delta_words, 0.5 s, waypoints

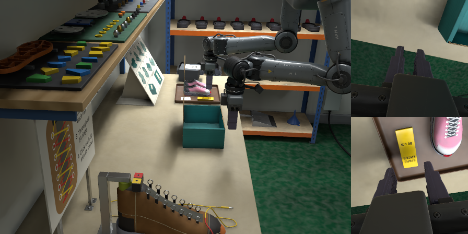R 175 652 1832, 0 100 1, 8 -1 100, 46. L 210 598 1262, 0 100 0, 3 0 100, 19. Base. Camera 739, 1 41 91, 100 -1 0

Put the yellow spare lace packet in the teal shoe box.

R down 69 away 1 tipnear 1 cw 1 B500500500
